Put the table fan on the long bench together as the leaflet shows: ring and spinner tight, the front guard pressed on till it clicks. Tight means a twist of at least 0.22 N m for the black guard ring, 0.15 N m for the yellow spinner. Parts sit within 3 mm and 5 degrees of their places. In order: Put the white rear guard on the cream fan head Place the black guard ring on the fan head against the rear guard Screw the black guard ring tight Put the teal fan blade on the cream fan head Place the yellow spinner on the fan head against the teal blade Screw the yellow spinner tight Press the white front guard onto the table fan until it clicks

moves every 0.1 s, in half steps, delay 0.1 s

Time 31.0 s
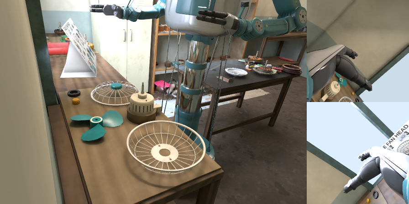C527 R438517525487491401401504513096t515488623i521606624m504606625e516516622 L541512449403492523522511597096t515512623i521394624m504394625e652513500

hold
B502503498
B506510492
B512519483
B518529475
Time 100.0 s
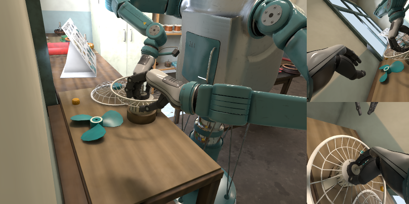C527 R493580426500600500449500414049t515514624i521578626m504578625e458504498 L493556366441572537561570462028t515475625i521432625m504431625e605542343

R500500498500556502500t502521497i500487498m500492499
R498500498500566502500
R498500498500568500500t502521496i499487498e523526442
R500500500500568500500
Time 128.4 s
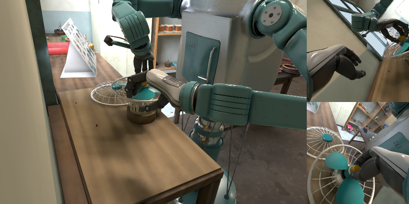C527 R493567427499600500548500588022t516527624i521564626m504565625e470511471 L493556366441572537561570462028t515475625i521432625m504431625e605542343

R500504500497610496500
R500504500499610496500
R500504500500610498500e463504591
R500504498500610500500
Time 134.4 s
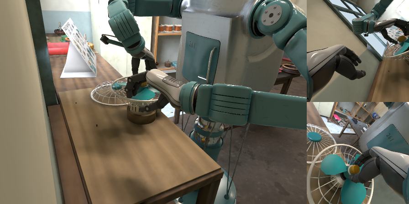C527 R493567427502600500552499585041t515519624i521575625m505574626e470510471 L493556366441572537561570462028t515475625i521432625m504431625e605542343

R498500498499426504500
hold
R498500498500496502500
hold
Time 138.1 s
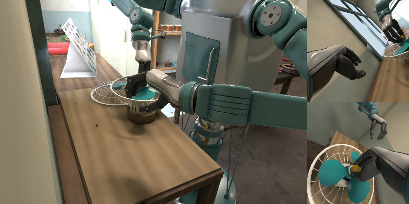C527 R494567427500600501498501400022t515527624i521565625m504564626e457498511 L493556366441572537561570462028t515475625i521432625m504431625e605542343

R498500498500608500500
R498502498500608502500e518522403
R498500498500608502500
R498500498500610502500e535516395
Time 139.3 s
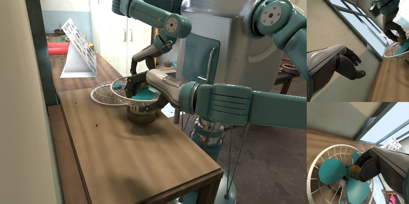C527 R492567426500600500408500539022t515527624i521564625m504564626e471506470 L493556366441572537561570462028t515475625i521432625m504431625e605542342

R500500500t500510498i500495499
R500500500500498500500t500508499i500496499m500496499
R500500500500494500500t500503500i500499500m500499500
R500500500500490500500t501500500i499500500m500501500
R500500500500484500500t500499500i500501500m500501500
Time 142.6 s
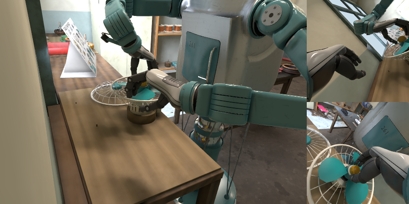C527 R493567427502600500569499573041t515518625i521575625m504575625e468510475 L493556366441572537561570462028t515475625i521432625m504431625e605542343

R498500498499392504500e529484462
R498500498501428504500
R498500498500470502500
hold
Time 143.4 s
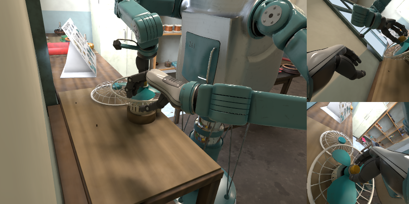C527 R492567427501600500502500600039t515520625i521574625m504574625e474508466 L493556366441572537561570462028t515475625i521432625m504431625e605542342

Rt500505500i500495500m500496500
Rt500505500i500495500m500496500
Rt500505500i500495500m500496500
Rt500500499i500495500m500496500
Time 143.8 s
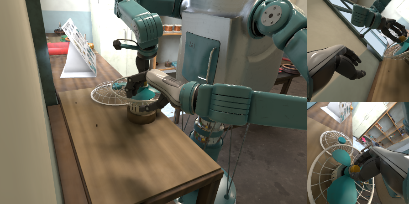C527 R492567427501600500502500600027t515526625i521567625m504569625e474508466 L493556366441572537561570462028t515475625i521432625m504431625e605542342

Ri500499500m500496500
R500500500500504500500m500495501
R500500500500540500500t500502500i500498500m500501500
R500500502500580500500t501508499i500495499m500500499e482512522
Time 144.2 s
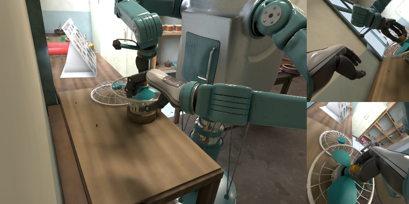C527 R493567427500600500506500600026t515525624i521566626m504565626e474508466 L493556366441572537561570462028t515475625i521432625m504431625e605542342

R500502502500602500500t501510498i499493498m500498498
R500502502500606500500e465510550
R502500502500608500500t501510498i499493498m500497499
R502500502500608500500t501511498i500492498m500497499
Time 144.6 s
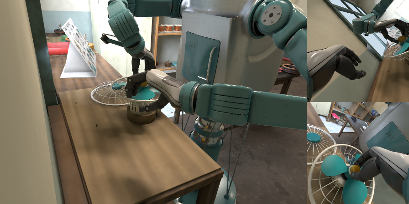C527 R493568427500600500571500570023t515527624i521565625m504566625e468510474 L493556366441572537561570462028t515475625i521432625m504431625e605542343

R502500500500608498500t502512497i500491498e459504581
R502500500500608498500
R502500500500608500500e467490594
R502500500500606500500
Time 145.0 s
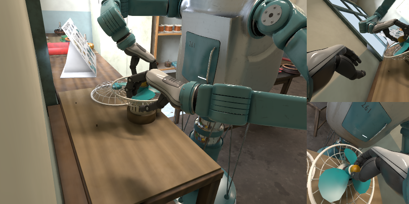C527 R493568427499600500600501499023t515527624i522565626m504566625e460511490 L493556366441572537561570462028t515475625i521432625m504431625e605542343

R502500500500606500500e482472585
R502502498498606498500
R502500498498592498500e499438547
R500500498500574500500
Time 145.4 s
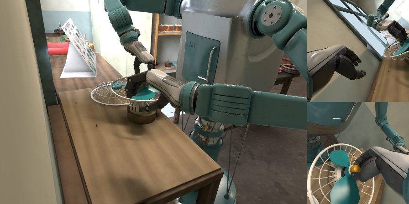C527 R493568427499600500572500430023t515527624i522564626m504565625e456505508 L493556366441572537561570462028t515475625i521432625m504431625e605542343

R500500498500564500500e511428504
R500500500500560500500e509450502
R502502500500560498500e498500511
R502502498500562498500e490544512
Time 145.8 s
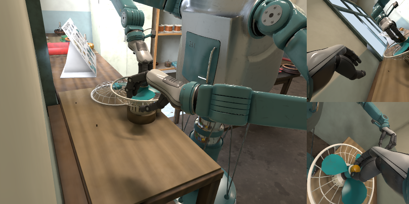C527 R493568427499600501533501406023t515527624i522565626m504566625e458492510 L493557366441572537561570462028t515475625i521432625m504431625e605542343

R500500498500566500500
R498502498500580502500
R498502498500596500500
R498500498500606500500
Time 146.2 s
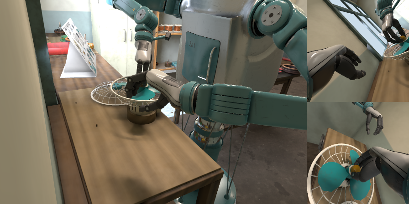C527 R493568427500600501481501402023t515527624i522565626m504566625e457500510 L493556366441572537561570462028t515475625i521432625m504431625e605542343

R497500496500610500500e519522400
R497500496500610502500
R498500498500610502500e538518393
R498500500502610502500e545486398
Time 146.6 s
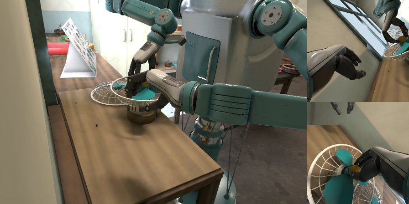C527 R493568426501600500417500444023t515527624i522564626m504565625e460506492 L493556366441572537561570462028t515475625i521432625m504431625e605542343

R498500500502608502500e553448406
R498500500502608502500e548472423
R498500500502604502500e536532444
R498500500502570500500
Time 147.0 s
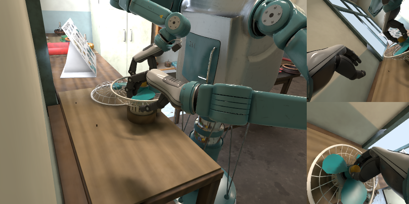C527 R493568426500600499402500518023t514527624i522564626m504565625e469501474 L493556366441572537561570462028t515475625i521432625m504431625e605542343

R498500500502530500500
hold
hold
R500500500500494500500t502510498i499493498m500498500
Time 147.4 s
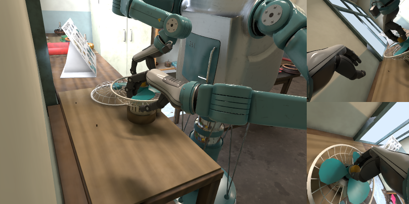C527 R493568426500600500408500540023t514527624i522564626m504565625e471506470 L493556366441572537561570462028t515475625i521432625m504431625e605542343

R500500500500488500500t501504499i500498499m500499500
R500500500500482500500t500499500i500501500m500501500
R500500500500472500500i500501500
R500500500500440500500t499498500i500502500m500502500e488454523
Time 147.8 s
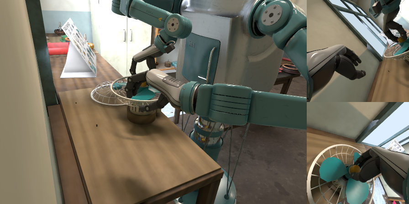C527 R493568426500600500405500530025t515525624i522565626m504566625e470506471 L493556366441572537561570462028t515475625i521432625m504431625e605542343

R502500500500406500500t499498500i500502500m500503500
R502500502502390500500t500495500i500506500m500505500
R502500502502386500500t500493500i500508500m500507500
R502500502500386498500t501496500
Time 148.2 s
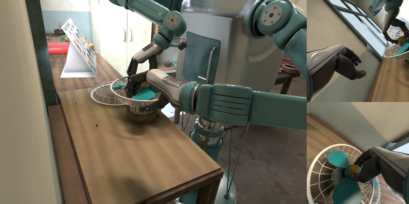C527 R493568426500600501407500465033t514522624i521570626m504570625e466498479 L493556366441572537561570462028t515475625i521432625m504431625e605542343

R502500502500386498500e462486609
R500500502500386498500
R500500502500390498500e483478593
R500500502500402498500
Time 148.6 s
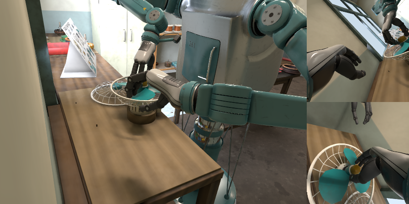C527 R493568427499600501463501407041t515519624i521575626m504575625e459494500 L493556366441572537561570462028t515475625i521432625m504431625e605542343

R500498500500416498500
R500498500500424498500e517442503
R498498500498436498500
R495498497498450498500e506482497
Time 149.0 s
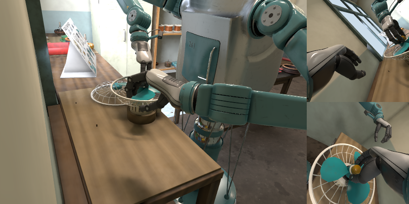C527 R494568427499600501523501403041t515519624i521575626m504575625e460486508 L493556366441572537561570462028t515475625i521432625m504431625e605542343

R497500496500454500500e484542513
R500502500500454500500
R500500502500448500500e477592517
R500500502500428500500e483606497
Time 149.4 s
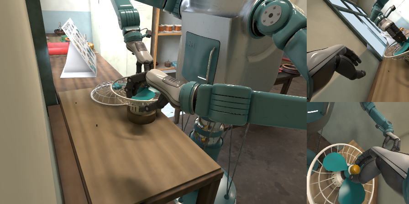C527 R493568427499600500554500416041t515519624i521575626m504575625e459490508 L493556366441572537561570462028t515475625i521432625m504431625e605542343

R498502502500406500500
R498502502500394498500
R500500500500388500500e516536415
R500500500500386500500
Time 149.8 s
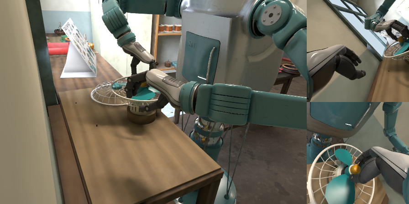C527 R493568427500600500595499468041t515519624i521575626m504575625e457508503 L493556366441572537561569462028t515475625i521432625m504431625e605542343

R498500498500386502500e535504395
R498500498500386502500
R498500498501386504500e546482410
R498502498501386504500
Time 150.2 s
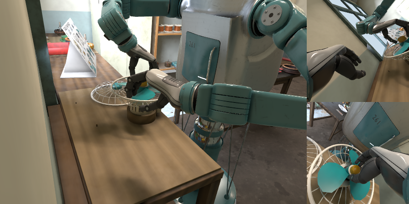C527 R493568427502600499588499548041t515519624i521575626m504575625e463511483 L493556366441572537561569462028t515475625i521432625m504431625e605542343

R498500498501386504500
R498500498499384504500
R497500496499390504500e531480461
R497500496501428504500
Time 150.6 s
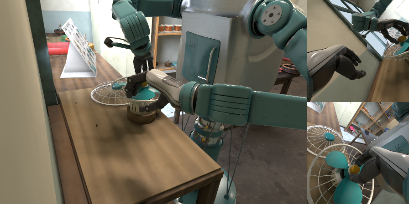C527 R493568427502600499524500597041t515519624i521575626m504575625e471510469 L493556366441572537561570462028t515475625i521432625m504431625e605542343

R498500498501470504500
hold
hold
Rt500503500i500497500m500498500
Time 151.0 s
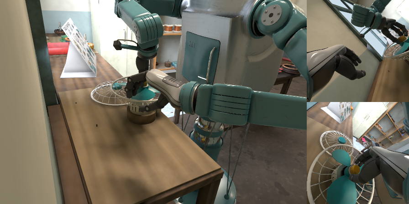C527 R492568427500600500502500600041t515519624i521575626m504575625e474507466 L493556366441572537561570462028t515475625i521432625m504431625e605542343

Rt500505500i500494500m500495500
hold
Rt500504500i500494500m500495500
Rt500503500i500494500m500495500
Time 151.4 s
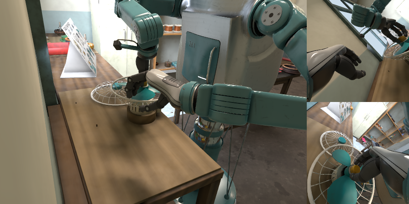C527 R492568427500600500502500600031t515523624i521569626m504570625e474507466 L493556366441572537561570462028t515475625i521432625m504431625e605542343

Rt500503500i500494500m500495500
Rt500504500i500494500m500495500
Rt500499500i500499499m500495500
Rt500502500i499496499m500499500
Rt500508498i499493498m500499499
Rt501512497i499491498m500498498
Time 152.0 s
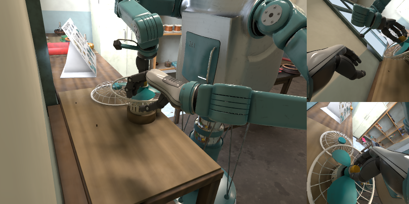C527 R492568427500600500502500600025t515524624i521564626m504565626e474507466 L493556366441572537561570462028t515475625i521432625m504431625e605542343

Rm500497498
R500500500500504500500t501512497i500490497m500495498
R500500500500540500500
R502500500500580500500
R502500502500602498500t501512497i499490497e471514538
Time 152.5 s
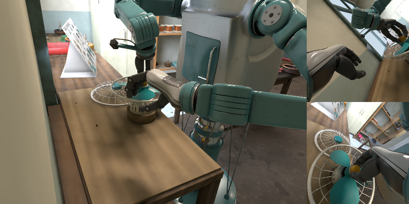C527 R492568427500600500521500598023t515526624i522563626m504565625e473508467 L493556366441572537561570462028t515475625i521432625m504431625e605542343

R502500502498608498500t501513497m501495499
R502500500500608500500e459508563
R502500500500608500500
R502500500500608500500e459502581
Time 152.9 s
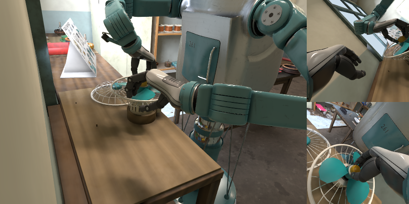C527 R493568427500600500584500555022t515526624i522563626m504565625e466511477 L493556366441572537561570462028t515475625i521432625m504431625e605542343

R502500500500606500500
R502500500500606500500e468492590
R500502498498608500500
R500502498498608500500e481472589
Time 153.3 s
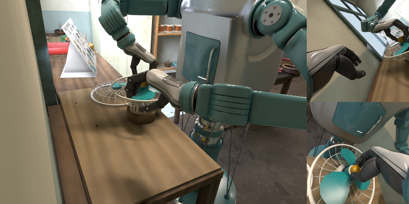C527 R493568427499600501598501480022t515526624i522563626m504564625e459510495 L493556366441572537561570462028t515475625i521432625m504431625e605542343

R500500498498606500500
R500500498500590498500e499438545
R498500498498572498500
R498502498500562500500
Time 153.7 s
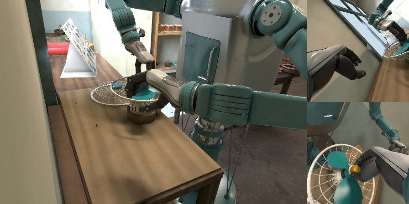C527 R494568427500600500562500421022t515526624i522563626m504564625e457502509 L493556366441572537561570462028t515475625i521432625m504431625e605542343

R498502500500558500500
R500502500500558500500e503486504
R500502500500560500500e492536512
R498502500500564500500
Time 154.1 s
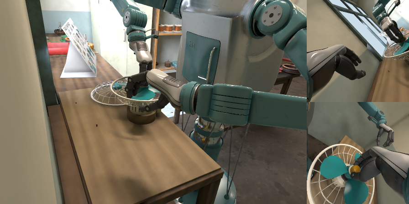C527 R494568427500600500524500403022t514526624i522563626m504565625e458492511 L493556365441572537561570462028t515475625i521432625m504431625e605542343

R498502500502578502500t503513497
R498502498502596502500
R498500498500608500500
R498500498498610500500e518524405
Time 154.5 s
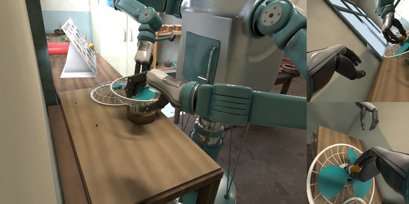C527 R493568426500600501464501407022t515526624i522563626m504565625e457502507 L493556366441572537561570462028t515475625i521432625m504431625e605542343

R498502498500608502500
R498500500502608502500e535520395
R498500500502610500500e545490398
R500502500502608502500e553452404
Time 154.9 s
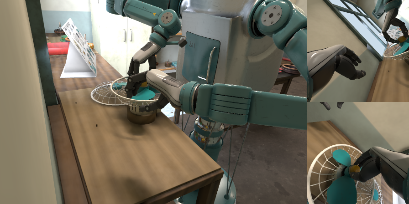C527 R493568426501600500409501459022t515526624i522563626m504564625e461507487 L493557366441572537561569462028t515475625i521432625m504431625e605542343

R500500502502608502500e553462418
R498500502502606502500e536526444
R500500502502574500500
R502500502502532500500
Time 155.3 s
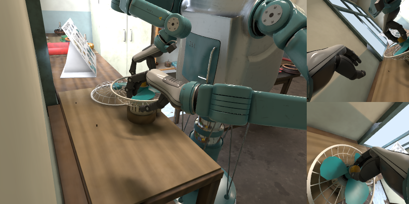C527 R492568426500600499406500533022t515526624i522563626m504564625e470503471 L493556366441572537561570462028t515475625i521432625m504431625e605542343

hold
hold
R502500500502494500500t503511497i499492498m500496498
R502500500500490500500t501505499i500497499m500498499
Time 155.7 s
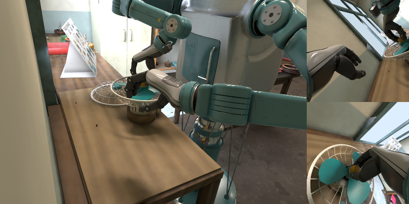C527 R492568426500600500408500539022t515526624i522563626m504564625e471506470 L493556366441572537561570462028t515475625i521432625m504431625e605542343

R502500500500482500500t500499500i500501500m500501500
R500500500500472500500m500501500
R500500498500440500500t499498500i500501500m500502500e486458523
R502500500500406500500t499497500i500501500m500502500
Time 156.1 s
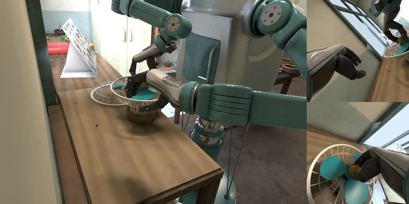C527 R493568426500600500402500522026t516525624i522565626m504566626e470505471 L493556366441572537561570462028t515475625i521432625m504431625e605542343

R502500502500390500500t499495500i500505500m500505500
R502500502500388498500t500493500i500510500m500508500
R502500502500388498500t500496500
R500500502500386500500i499505499e462482609
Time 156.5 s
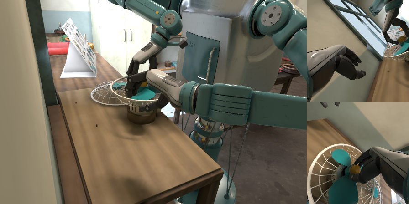C527 R493568426500600500416500446038t515519624i522572626m504573626e464497484 L493556366441572537561570462028t515475625i521432625m504431625e605542342

R500500502500386500500
R500498502500390498500e485474592
R500500502500402498500
R498500500500416498500
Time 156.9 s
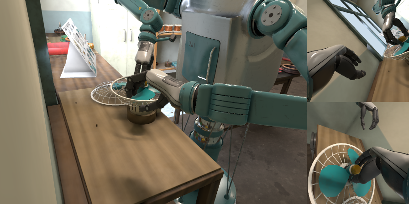C527 R494568427499600501481501402042t515518624i521575625m504575626e459493504 L493556366441572537561570462028t515475625i521432625m504431625e605542343

R498502500500426498500
R496498499500438498500
R495496497500450498500e509476492
R497498496498456500500e488532511
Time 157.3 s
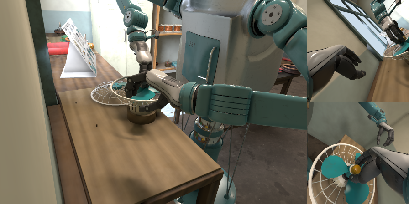C527 R493568427499600501531501405042t515518624i521575625m504575626e461483507 L493556366441572537561570462028t515475625i521432625m504431625e605542343

R500500500500454500500e475576519
R500500502500450500500e477588517
R500502502500430500500e483604497
R498502500500410500500
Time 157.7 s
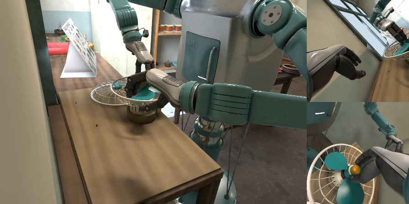C527 R493568427499600500562500422042t515518624i521575625m504575626e458495509 L493556366441572537561570462028t515475625i521432625m504431625e605542343

R498500500500394498500
R500500500500388500500e516536415
R500500500500386500500
R498500500500386502500e534506400
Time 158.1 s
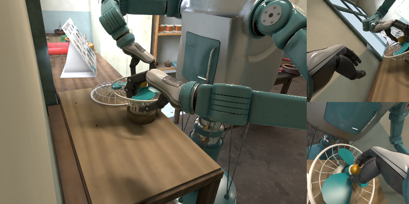C527 R493568427500600500599499486042t515518624i521575625m504575626e458510499 L493556366441572537561569462028t515475625i521432625m504431625e605542343

R498502500500386502500
R498500498501386504500e545484406
R498500498501386504500
R495500497501386504500
